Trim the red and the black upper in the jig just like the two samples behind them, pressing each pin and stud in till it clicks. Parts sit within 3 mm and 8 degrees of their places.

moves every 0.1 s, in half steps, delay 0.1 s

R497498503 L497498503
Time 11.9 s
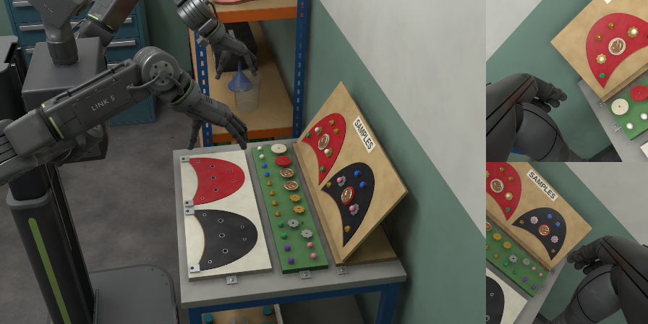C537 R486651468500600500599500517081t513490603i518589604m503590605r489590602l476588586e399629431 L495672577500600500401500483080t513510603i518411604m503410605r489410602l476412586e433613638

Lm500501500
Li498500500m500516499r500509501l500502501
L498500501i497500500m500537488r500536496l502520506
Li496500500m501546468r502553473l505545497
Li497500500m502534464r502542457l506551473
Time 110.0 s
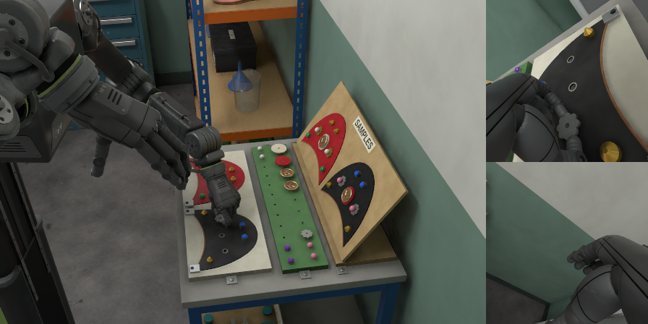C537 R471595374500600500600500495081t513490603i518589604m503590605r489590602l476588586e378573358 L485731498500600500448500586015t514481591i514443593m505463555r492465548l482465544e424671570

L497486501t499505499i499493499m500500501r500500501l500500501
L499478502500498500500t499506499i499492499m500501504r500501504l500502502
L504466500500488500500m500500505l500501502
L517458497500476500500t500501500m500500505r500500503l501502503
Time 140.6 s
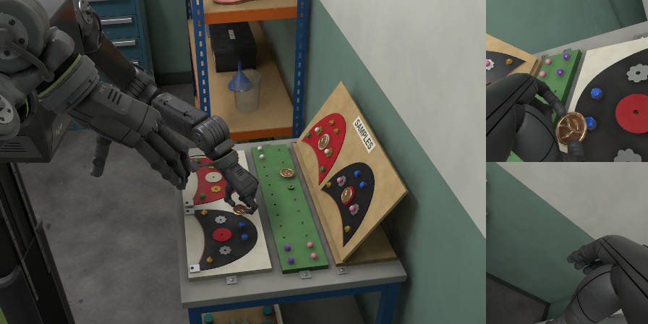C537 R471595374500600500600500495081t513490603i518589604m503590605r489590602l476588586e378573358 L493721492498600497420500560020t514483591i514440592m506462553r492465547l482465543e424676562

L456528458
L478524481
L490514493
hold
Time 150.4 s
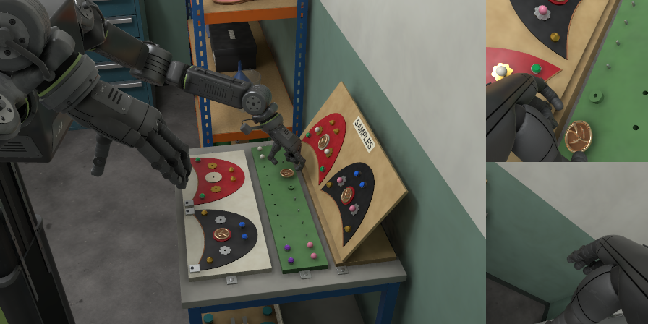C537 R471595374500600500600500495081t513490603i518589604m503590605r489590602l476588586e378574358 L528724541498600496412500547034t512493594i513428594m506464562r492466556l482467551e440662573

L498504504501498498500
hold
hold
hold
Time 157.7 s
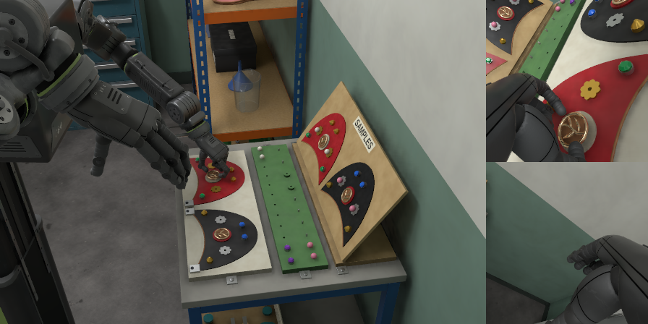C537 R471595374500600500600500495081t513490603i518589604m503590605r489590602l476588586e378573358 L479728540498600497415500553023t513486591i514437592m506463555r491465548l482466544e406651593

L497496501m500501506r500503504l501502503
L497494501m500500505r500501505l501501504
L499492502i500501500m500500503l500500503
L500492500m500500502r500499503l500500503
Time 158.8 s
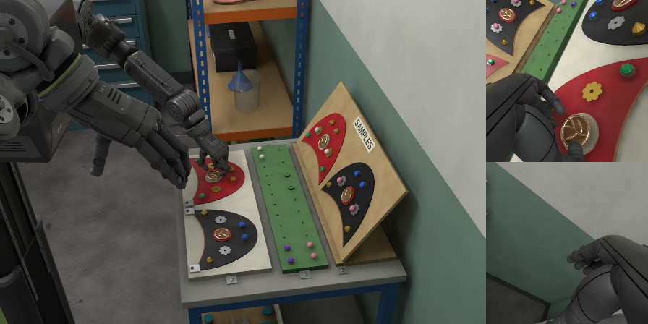C537 R471595374500600500600500495081t513490603i518589604m503590605r489590602l476588586e378573358 L479727540499600497415500553021t513484591i514438591m506464562r492466555l482467549e406650593

L498504499506500496500
Lt500498499i500502499
L498502499t501491497i501509497m500500498r500500499l500500499
L498504499t500499500i500500501m499500500r500500501l500500501
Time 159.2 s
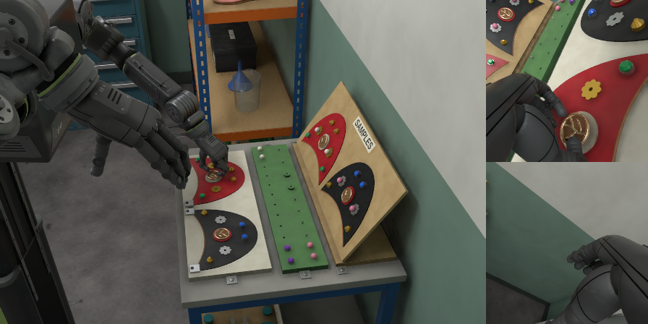C537 R471595374500600500600500495081t513490603i518589604m503590605r489590602l476588586e378573358 L479728540500600500415500553014t514480590i514442591m506464562r492466555l482467549e405651592

L497506501t501496499i501505499m500500499r500500499l501500500
L497508501t500504501i499496501m500500501r500500501l501500501
L499506502
L499506502
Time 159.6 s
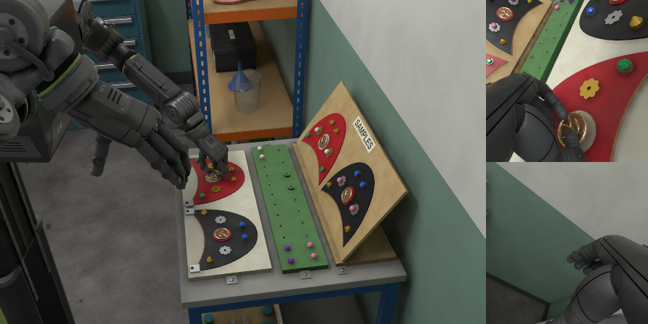C537 R471595374500600500600500495081t513490603i518589604m503590605r489590602l476588586e378573358 L478729540500600500415500553009t514477589i515446590m505464562r492466555l482467550e405652592

Lt499503502i499496502
L497508501t499503502i499496502
L499510502t499504502i499495503
L499512502
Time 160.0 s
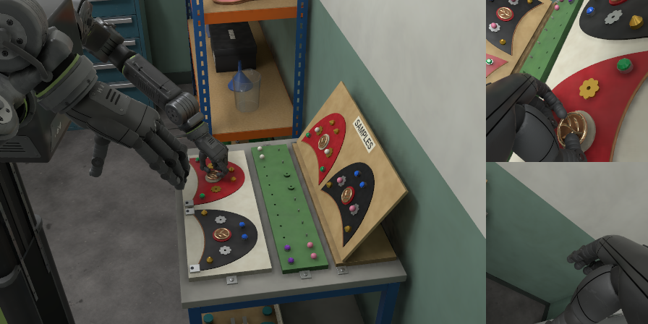C537 R470595374500600500600500495081t513490603i518589604m503590605r489590602l476588586e378573358 L478729540500600500415500553011t514477589i515444590m505464562r492466556l482467550e405652592

L499514502t500505502i499494503
L499516502t500505503i499493504
hold
L498516504i498493504
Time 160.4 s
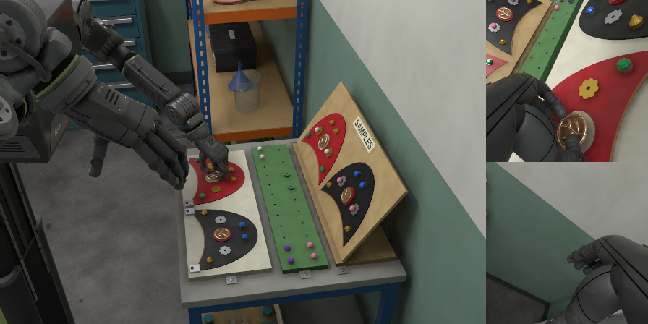C537 R470595374500600500600500495081t513490603i518589604m503590605r489590602l476588586e378573358 L479730540501600500415501553014t514480590i514441591m505464562r492466556l482467550e405653592

L498514504
L496514503t500503503i500502499
L496516503i501505498
Li501504498
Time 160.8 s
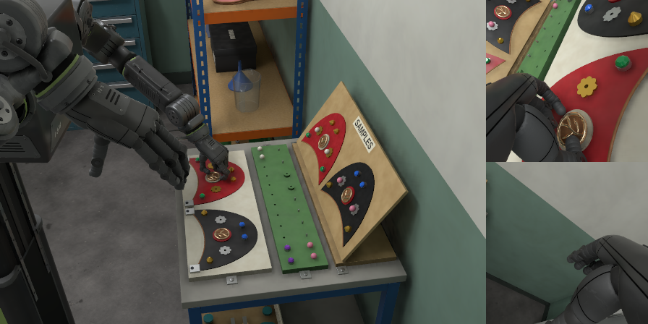C537 R470595374500600500600500495081t513490603i518589604m503590605r489590602l476588586e378573358 L479730540500600500415500553016t514480589i513438593m505464562r492466556l482467550e405653591

L499514502t500503503i500503498
L499508502t501498501i501506497m500500499r500500499l500500499
L498502504i501505498m500500498r500500498l500500498
L498496504t501497501
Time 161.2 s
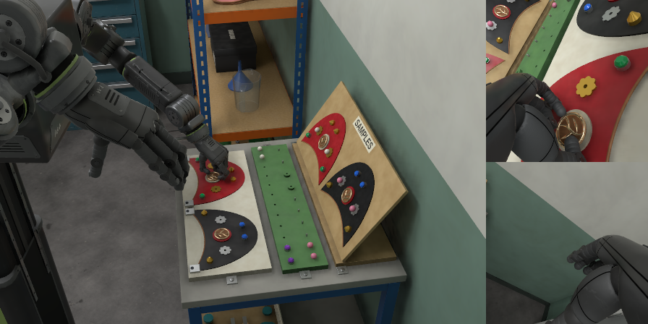C537 R471595374500600500600500495081t513490603i518589604m503590605r489590602l476588586e378573358 L478730540500600500415500553015t514479589i514441592m505464561r492466554l482467549e405653591

L498492504i501506498m500500498r500500498l500500498
Lt500496500i501507498m500500498r500500498
Lt500496499i501507497m500500498r500500498l500499498
Lt500502501i499500500m500500503r500500502l500500501
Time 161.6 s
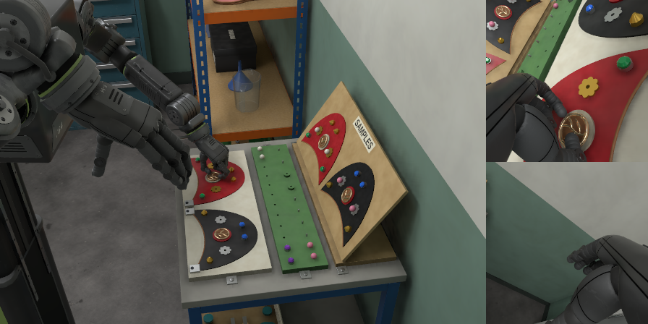C537 R471595374500600500600500494081t513490603i518589604m503590605r489590602l476588586e378573358 L479729540500600500415500553010t514476589i514442592m505464559r492466552l482467547e405652592

Lt500504501l500500503
hold
Li500501499r500500502
Lr500500501
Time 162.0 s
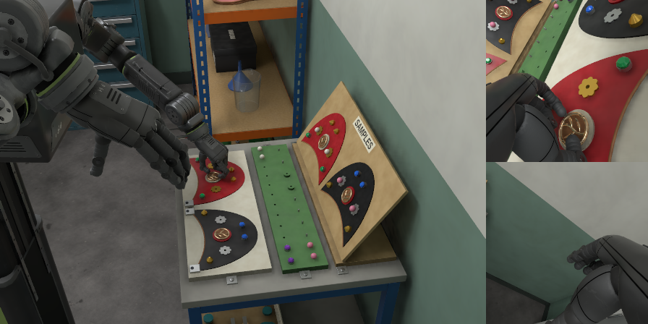C537 R471595374500600500600500495081t513490603i518589604m503590605r489590602l476588586e378573358 L478729540500600500415500553014t514479590i514441592m505464562r492466555l482467550e405652592

L502490501t500503500i500499499
L507474504500498500500
L522460515500496500500i500498500
L543456530500496500500
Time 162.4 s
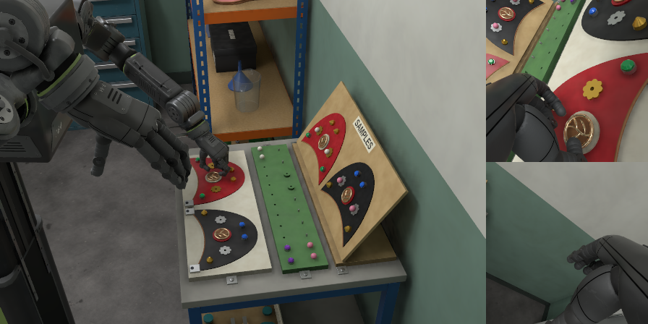C537 R471595374500600500600500495081t513490603i518589604m503590605r489590602l476588586e378573358 L480726541500600500415500552017t514482590i514440591m505464562r492466555l482467550e406650593

L567462544500496500500
L587474554500496500500
L597486561500496500500
L600494564500496500500
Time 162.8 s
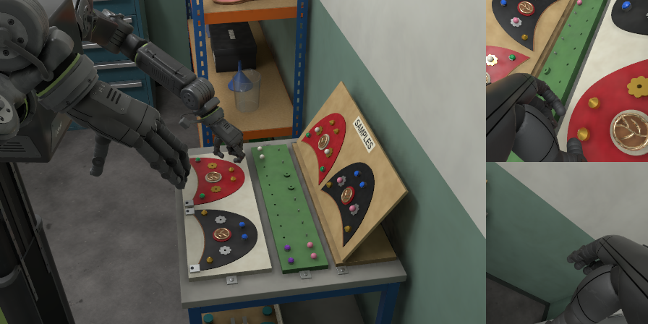C537 R471595374500600500600500495081t513490603i518589604m503590605r489590602l476588586e378573358 L493721549500600500413500550018t514482590i514439591m505464562r492466555l482467550e414647594

L596500563500496500500
L590506557501494498500
L571516546
L548528530501496498500
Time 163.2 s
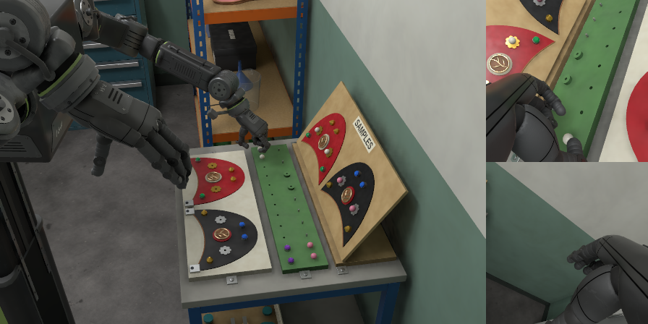C537 R471595374500600500600500495081t513490603i518589604m503590605r489590602l476588586e378573358 L510723560499600500412500548018t514482590i514439591m505464562r492466555l482467550e424650591

L525528517501496498500
L512518508
L503506504
hold
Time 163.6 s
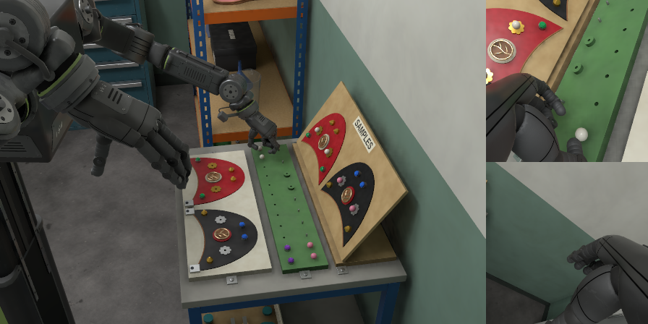C537 R471595374500600500600500495081t513490603i518589604m503590605r489590602l476588586e378573358 L513726562500600500411500546018t514482590i514439591m505464562r492466555l482467550e426653588

hold
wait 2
L498510499t500495500i500504500
L497520501
L497524501i500504500
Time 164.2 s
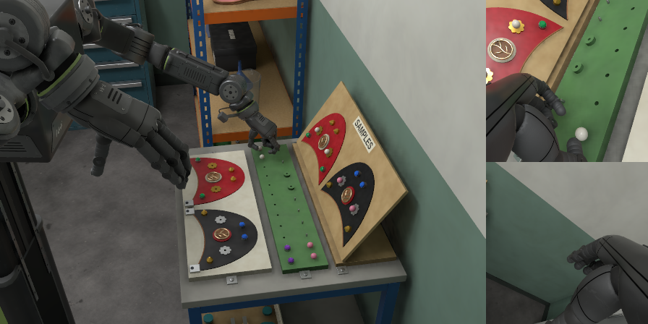C537 R471595374500600500600500495081t513490603i518589604m503590605r489590602l476588586e378573358 L513727562500600500411500546013t514479590i514442591m505464562r492466555l482467550e426654587

L497522501i500504500
L498514499t500499500i500504500
Lt500498500i500504500
Lt500497500i500504500
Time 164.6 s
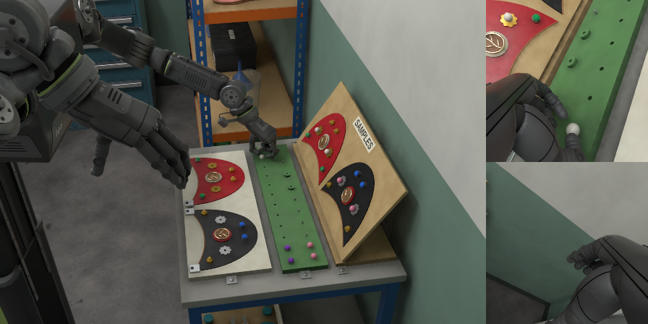C537 R471595374500600500600500495081t513490603i518589604m503590605r489590602l476588586e378573358 L513730562500600500411500546009t514477590i515446591m505464562r492466555l482467550e427655586

Lt500497500i500504500
Lt500497500i500505500
Lt500497500i500505500
Lt500497500i500505500
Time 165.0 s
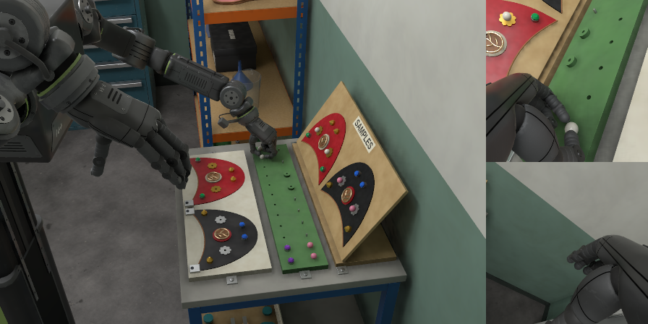C537 R471595374500600500600500495081t513490603i518589604m503590605r489590602l476588586e378573358 L513730562500600500411500546003t514474590i515451592m505464562r492466555l482467550e427655586

Lt500501499i500501499
L497496501t501499498i501502498m500500498r500500498l501500499
L497492501l500500498
L497484501t500496499i500503499m500500497r500500497
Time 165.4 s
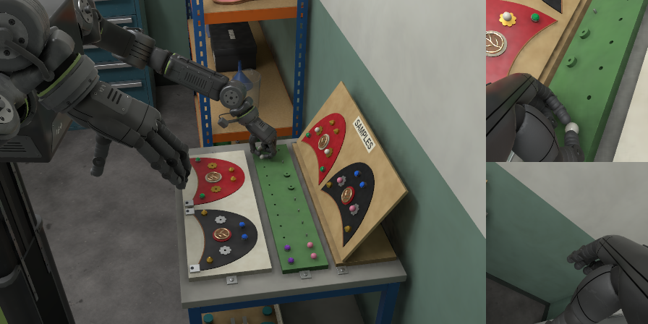C537 R471595374500600500600500495081t513490603i518589604m503590605r489590602l476588586e378573358 L513730562500600500411500546004t515474590i516452591m505464561r492466554l482467549e427655586

L498480499t500497499l500500498
L498474499m500500498
L496470498r500499499l501499498
L487464498r500499499
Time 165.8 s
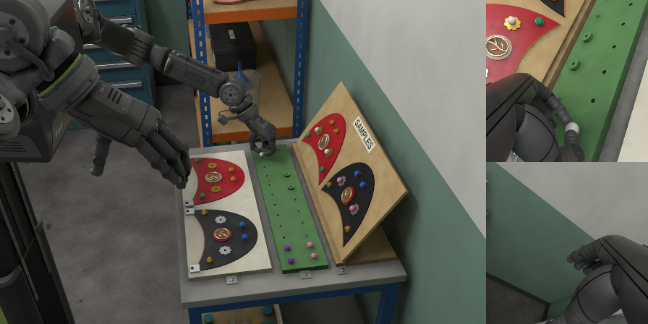C537 R471595374500600500600500495081t513490603i518589604m503590605r489590602l476588586e378573358 L513727562500600500411500546003t515474590i515452592m505464558r492466552l482467547e426653588

L472464493
L442472487
L414482480
L391492473
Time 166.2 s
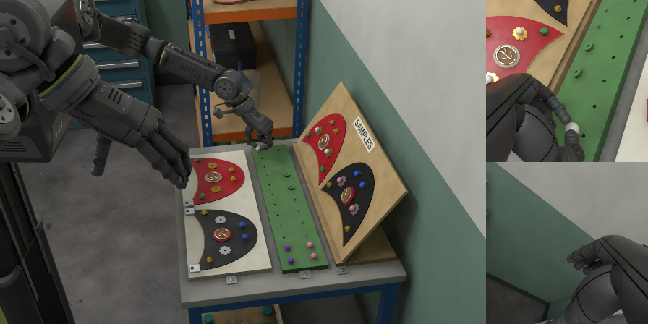C537 R471595374500600500600500495081t513490603i518589604m503590605r489590602l476588586e378573358 L507721560500600501411500546003t515474590i515452592m505464558r492466551l482466546e420647593

L381496471
L381500471
L392504471
L416514477
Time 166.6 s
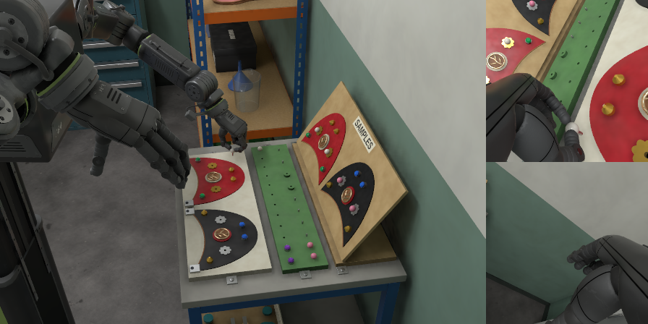C537 R471595374500600500600500495081t513490603i518589604m503590605r489590602l476588586e378573358 L487721556501600501411500546003t515474590i515452592m505464558r492466551l482466546e409640599

L441522484
L468518493
L486510497
hold
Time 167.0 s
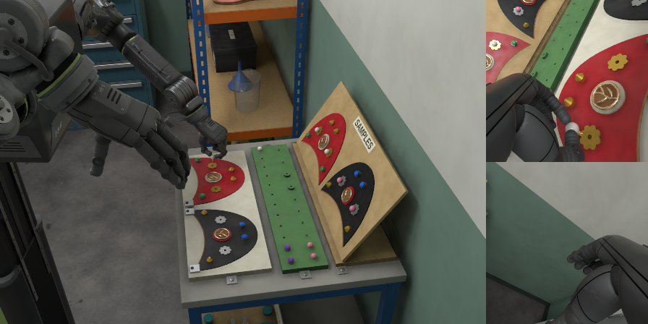C537 R471595374500600500600500495081t513490603i518589604m503590605r489590602l476588586e378573358 L478724553500600500411500546003t515474590i515452592m505464558r492466551l482466546e405640598

hold
hold
L498504499
L500510500
L499512502
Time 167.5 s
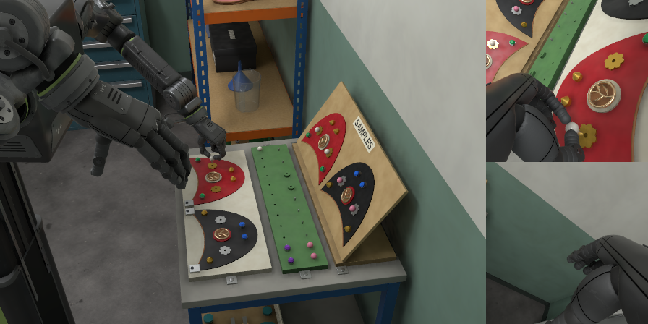C537 R471595374500600500600500495081t513490603i518589604m503590605r489590602l476588586e378573358 L478724553500600500411500546003t515474590i515452592m505464558r492466551l482466546e404641598

L499510502
L499508502
L498506499
L498504499
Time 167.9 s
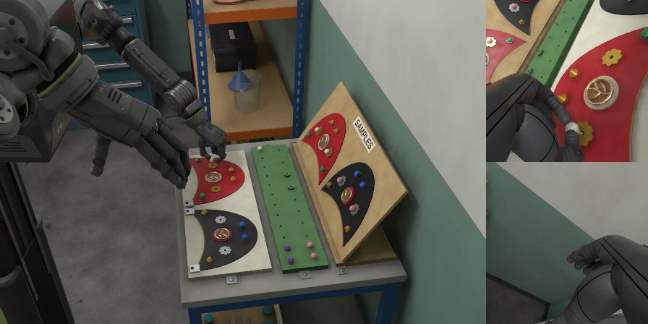C537 R471595374500600500600500495081t513490603i518589604m503590605r489590602l476588586e378573358 L478726553500600500411500546003t515474590i515452592m505464558r492466551l482466546e405642598

hold
hold
Lt500494498i501506496
L500504500t500490496i502510494m500499498r500500499
